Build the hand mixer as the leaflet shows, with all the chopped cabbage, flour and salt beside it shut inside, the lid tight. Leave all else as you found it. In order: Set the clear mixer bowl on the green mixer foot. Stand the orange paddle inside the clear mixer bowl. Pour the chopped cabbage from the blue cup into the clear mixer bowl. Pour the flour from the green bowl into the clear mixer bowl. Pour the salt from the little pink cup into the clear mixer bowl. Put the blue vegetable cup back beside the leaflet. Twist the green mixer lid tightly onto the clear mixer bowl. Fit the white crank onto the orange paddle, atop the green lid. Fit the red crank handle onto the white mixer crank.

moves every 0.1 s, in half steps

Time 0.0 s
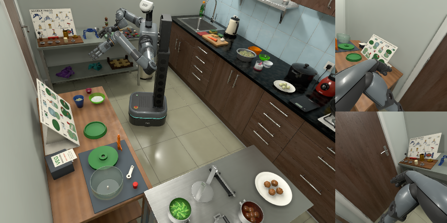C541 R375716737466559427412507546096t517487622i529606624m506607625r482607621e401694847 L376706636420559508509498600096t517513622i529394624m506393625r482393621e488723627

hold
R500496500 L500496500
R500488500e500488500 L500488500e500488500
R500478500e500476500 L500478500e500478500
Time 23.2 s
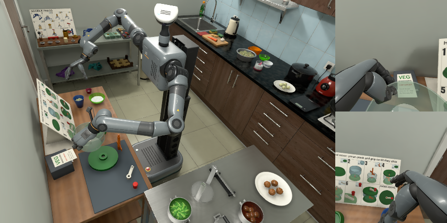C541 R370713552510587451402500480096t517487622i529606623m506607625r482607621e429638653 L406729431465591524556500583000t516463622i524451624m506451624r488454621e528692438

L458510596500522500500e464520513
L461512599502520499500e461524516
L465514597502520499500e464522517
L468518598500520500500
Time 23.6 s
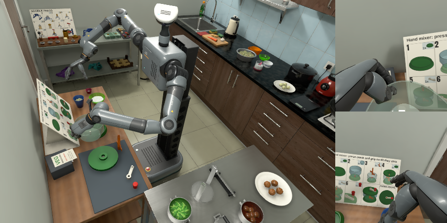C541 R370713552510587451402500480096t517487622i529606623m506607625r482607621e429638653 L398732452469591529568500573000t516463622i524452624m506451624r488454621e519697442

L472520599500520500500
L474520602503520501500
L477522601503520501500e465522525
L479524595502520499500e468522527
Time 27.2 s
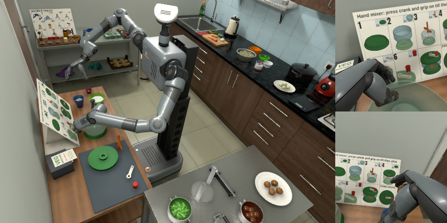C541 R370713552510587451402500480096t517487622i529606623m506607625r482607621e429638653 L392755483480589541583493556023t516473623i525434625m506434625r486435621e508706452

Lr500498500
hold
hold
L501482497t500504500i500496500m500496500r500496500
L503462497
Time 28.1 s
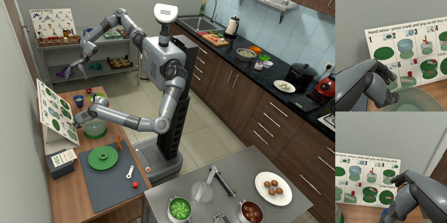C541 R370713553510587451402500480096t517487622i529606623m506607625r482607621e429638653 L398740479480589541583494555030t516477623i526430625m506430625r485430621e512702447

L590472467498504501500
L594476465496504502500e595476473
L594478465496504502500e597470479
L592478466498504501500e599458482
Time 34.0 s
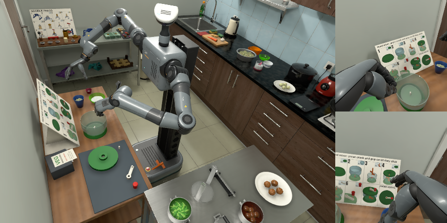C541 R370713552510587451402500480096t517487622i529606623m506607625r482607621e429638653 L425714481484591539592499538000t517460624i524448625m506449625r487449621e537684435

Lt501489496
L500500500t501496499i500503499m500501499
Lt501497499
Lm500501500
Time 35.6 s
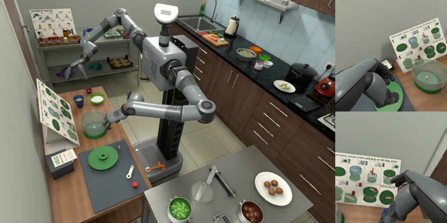C541 R370713552510587451402500479096t517487622i529606623m506607625r482607621e429639653 L448719459485595527588500547030t517477624i526430625m506430624r485430621e563660437

L550512455493496494500e535430522
L538510467494496496500e527462519
L526506478e521492515
L513504490499498498500
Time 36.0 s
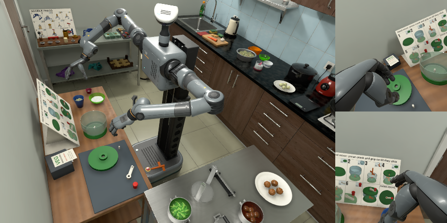C541 R370713552510587451402500480096t517487622i529606623m506607625r482607621e429638653 L456720451487596523587500549029t517476624i526430625m506430624r485430621e569651442

L503502497
hold
hold
L516500497500498494500
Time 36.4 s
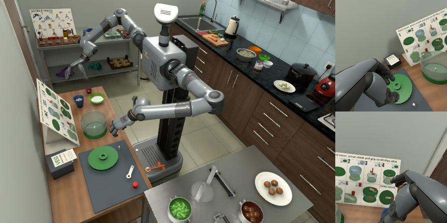C541 R370713552510587451402500480096t517487622i529606623m506607625r482607621e429638653 L457721451487597523587500550029t517476624i526430625m506430624r485430621e569651442

L533500495500494489500
L551502492501492482500
L567502489503490475500
L577502487503486471500
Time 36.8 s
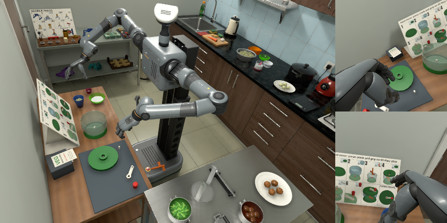C541 R370713552510587451402500480096t517487622i529606623m506607625r482607621e429638653 L468721449498597523583488555029t517476624i526430625m506430624r485430621e576655446

L581502486502486469500
L581502486504486468500
L581504486504486468500
L581504486502488469500
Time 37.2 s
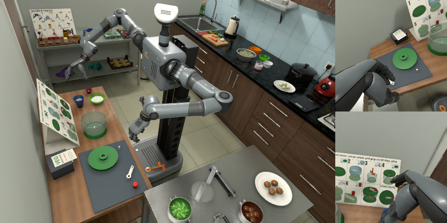C541 R370713552510587451402500480096t517487622i529606623m506607625r482607621e429638653 L486721445518595526571470563029t517476624i526430625m506430624r485430621e584658452

L581504486502488469500e525516524
L579504486503486471500e521518524
L573502487504488472500e517518521
L558502489503490477500e511520515
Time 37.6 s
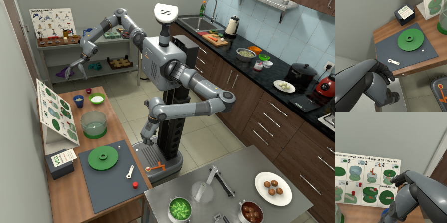C541 R370713552510587451402500480096t517487622i529606623m506607625r482607621e429639653 L504722443534589530557455568029t517476624i526430625m506430624r485430621e589661458

L540502492501494482500e506516508
L520502496e501500502
Le500498500
hold
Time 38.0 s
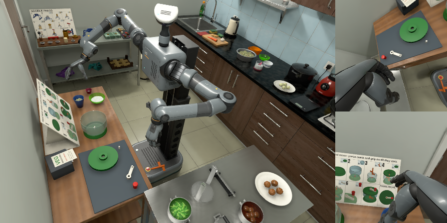C541 R370713552510587451402500480096t517487622i529606623m506607625r482607621e429639653 L509722441540586532551450570029t517476624i526430625m506430624r485430621e590663459

hold
hold
Lt500504500i500494501m500497501r500501499
Lt499515501i502483502m500488502r501513493
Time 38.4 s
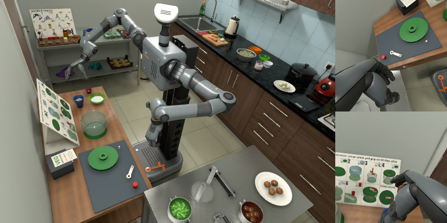C541 R370713552510587451402500480096t517487622i529606623m506607625r482607621e429638653 L509722441541586532551450570034t517478624i526427626m506429625r485431620e590663459

Lt500527500i503473501m500476502r502526477
Lt500531498i503474498m500469500r502528457
Lt500523497i502481496m500475498r501517459
Lt500512497r500505474
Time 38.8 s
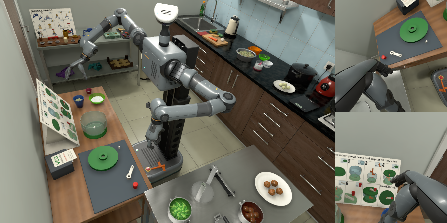C541 R370713552510587451402500480096t517487622i529606623m506607625r482607621e429638653 L509722441540586532552450570096t517511623i528400625m506396625r487461575e590663459

Lr500499488
Lr500499494
hold
L500500500500498500500t500493502i500499500m500502500
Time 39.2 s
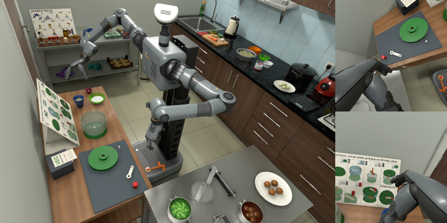C541 R370713552510587451402500480096t517487622i529606623m506607625r482607621e429638653 L509722441540586532551450570096t517512622i529398625m506393624r487460567e590663459

L502514504498494501500t500486502i500505500m500508500
L503534507494490502500t500482502i499510500m500513500
L507560512491484504500i499511499m500512500
L510580518489478505500t500490499i499510499m500512500
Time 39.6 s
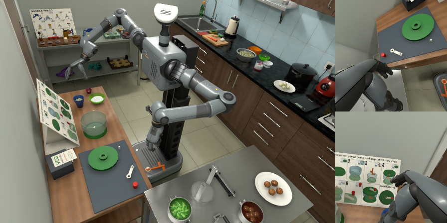C541 R370713552510587451402500480096t517487622i529606623m506607625r482607621e429638653 L510732443536588531545455577070t517495624i528409625m506407624r487460567e591664461

L511594521487474505500t500489500i499511500m500512500
L511602521485472506500t500486500i499513500m500512500
L511604521485472506500t500489500i499513500m500512500e503534512
L510604524483472507500t500498500i499506500m500512500e501550517
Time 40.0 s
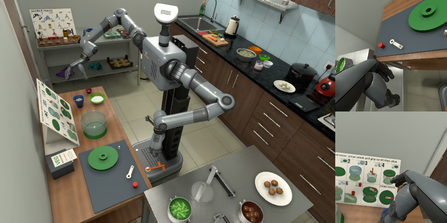C541 R370713552510587451402500480096t517487622i529606623m506607625r482607621e429638653 L512755448526592528529465589041t517481624i526424625m506422624r487460567e592669463

L511602526483470507500t500498500i500505500m500505500e499560522
L512598528485470506500t500498500m500504500e499568533
L511584530487476505500e500560537
L506562530489484505500t500496499i500502500m500503500r500500499e498542527
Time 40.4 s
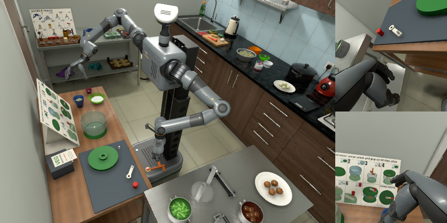C541 R370713552510587451402500480096t517487622i529606623m506607625r482607621e429638653 L514774455517596522513475596035t517479624i526427625m506428624r487460567e592683469

L502552532493486503500t500499500i500501500m500501500r500499500e478506468
L501548532494488502500r500499500e441468397
L502536525496490502500r500500501e423458385
L505526517496492502500e425466410
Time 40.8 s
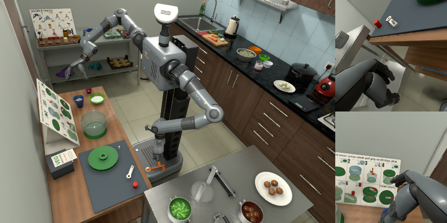C541 R370713552510587451402500480096t517487622i529606623m506607625r482607621e429638653 L514784461513597519506480598034t517479624i526428625m506428624r487459567e581680455

L504522520498494501500e423476426
L507520521498494501500r500500499e420480434
L507520523498492501500e411488442
L506520519499492498500e409492449
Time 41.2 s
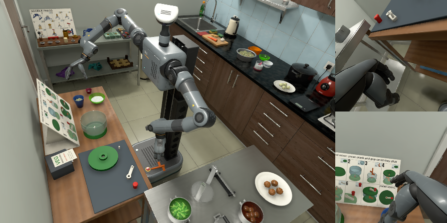C541 R370712553510587451402500480096t517487622i529606623m506607625r482607621e429638653 L516788465510598517501483599034t517479624i526428625m506428624r487460566e563676440

L505520517499494498500e408500461
L507526527497492499500e402512468
L510538550494488500500e384542482
L512548569492486501500e385572505
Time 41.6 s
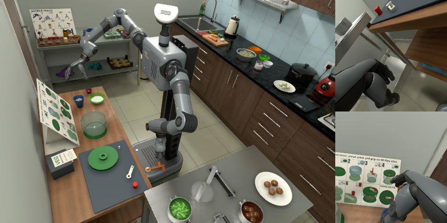C541 R370713552510587451402500480096t517487622i529606623m506607625r482607621e429638653 L517795472508599514494486599034t517479624i526428625m506428624r487460566e541680434

L513554582492486501500e408590530
L513556594492484501500e419600549
L513556599492482501500e421598566
L512554597492482501500e427590579
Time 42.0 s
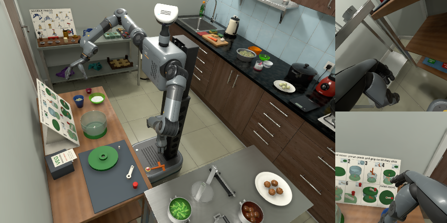C541 R370713552510587451402500480096t517487622i529606623m506607625r482607621e429638653 L520807492505600508482493598034t517479624i526428625m506428624r487460566e522701444

L512554597493484503500e433582589
L512556597493484503500e440574599
L513552592492484501500e448562604
L511548589494486500500e466552601
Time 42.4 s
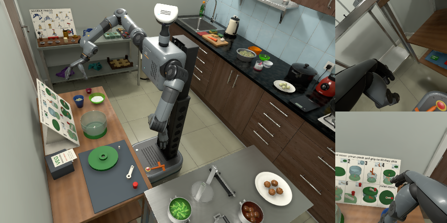C541 R370713552510587451402500480096t517487622i529606623m506607625r482607621e429638653 L523819512501600502471498596034t517479624i526428625m506428624r487460566e510717466

L507538569496488502500e492538579
L507526547496492502500e499522555
L505514526498496501500e496510532
hold
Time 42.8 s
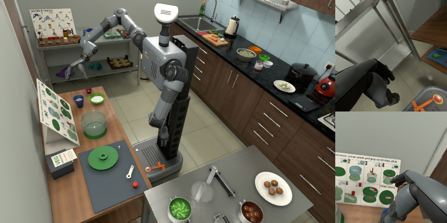C541 R370713553510587451402500480096t517487622i529606623m506607625r482607621e429638653 L524824520500600499466501594034t517479624i526428625m506428624r487460566e508723479

hold
hold
hold
L500502500
R500498500 L500506500
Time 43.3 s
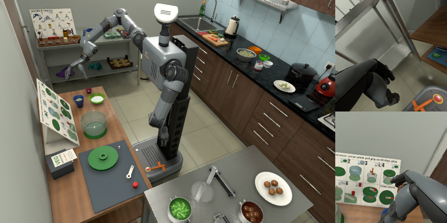C541 R370713552510587451402500480096t517487622i529606623m506607625r482607621e429638653 L524824520500600500466500594034t517479624i526428625m506428624r487460566e508723479

Re503506501 L500508500e499508498
Re505510502 L500510500e498514496
Re505510502 L500514500e498516496
Re505510502 L500518500e499518498
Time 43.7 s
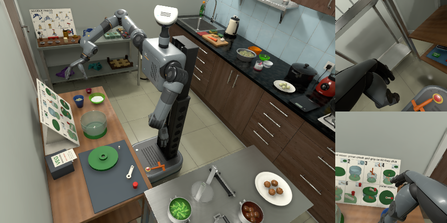C541 R370713553510587451402500480096t517487622i529606623m506607625r482607621e430640653 L524827520500600500466500594034t517479624i526428625m506428624r487460566e508726479

Re508514503 L500522500e499522498
R500498500e508516503 L500524500e499524498
Re508518503 L500526500e499526498
Re510520502 L500530500e499530498
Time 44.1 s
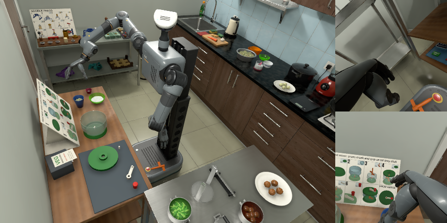C541 R370712553510587451402500480096t517487622i529606623m506607625r482607621e432643654 L524832520500600500466500594034t517479624i526428625m506428624r487460566e508731479

Re510522504 L500532500e499532498
Re510524504 L500534500e501534497
R502498499e510528504 L500536500e502536499
Re512530504 L500540500e499540498
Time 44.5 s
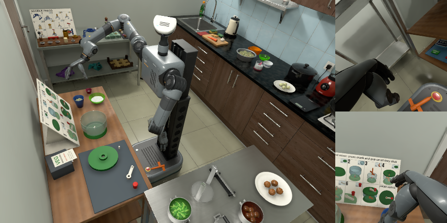C541 R370712552510587451402500480096t517487622i529606623m506607625r482607621e434649654 L524840520500600500466500594034t517479624i526428625m506428624r487460566e508739479

Re512532504 L500542500e499542498
Re510532502 L500542500e499542498
Re510534502 L500542500e500542500
Re510534502 L502544499e500542500
